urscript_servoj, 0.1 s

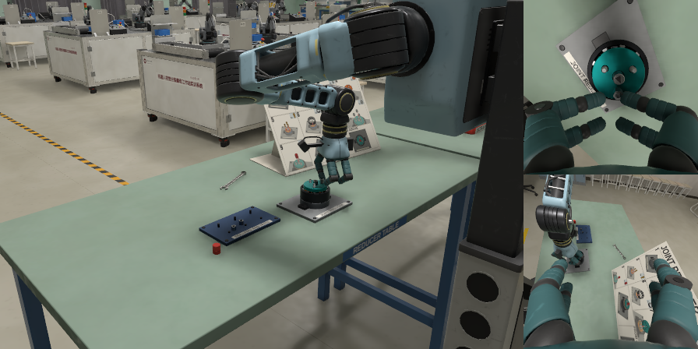R joints 0 65 18 125 -69 74 -141, 420 -217 345, 30 76 -57, 95 -22 21, 112, tips 19 -66 131, 19 66 131, -19 66 131, -19 -66 131. L joints 75 17 -107 109 68 -75 -113, 322 -5 56, 0 0 -100, 86 -51 0, 15, tips 19 18 111, 19 -13 109, -19 -14 109, -19 14 109. Torso joints 774. Base. Camera -345 885 525, 67 -64 -37, -70 -72 -1
servoj([0.0050, 1.1338, 0.3100, 2.1891, -1.2017, 1.2858, -2.4639]) # right
rq_move(0) # right
set_thumb([0.019, -0.066, 0.131]) # right
set_index([0.019, 0.066, 0.131]) # right
set_middle([-0.019, 0.066, 0.131]) # right
set_ring([-0.019, -0.066, 0.131]) # right
servoj([1.3094, 0.2931, -1.8688, 1.9077, 1.1933, -1.3141, -1.9711]) # left
rq_move(221) # left
set_thumb([0.019, 0.018, 0.111]) # left
set_index([0.019, -0.013, 0.109]) # left
set_middle([-0.019, -0.014, 0.109]) # left
set_ring([-0.019, 0.014, 0.109]) # left
set_torso([0.774])
set_base([0.000, 0.000, 0.0000])

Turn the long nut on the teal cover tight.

servoj([0.0089, 1.1368, 0.3044, 2.1915, -1.2025, 1.2822, -2.4602]) # right
servoj([1.3054, 0.2642, -1.8596, 1.8715, 1.2059, -1.3169, -1.9805]) # left
rq_move(227) # left
set_thumb([0.019, 0.014, 0.109]) # left
set_index([0.019, -0.015, 0.109]) # left
set_middle([-0.019, -0.013, 0.108]) # left
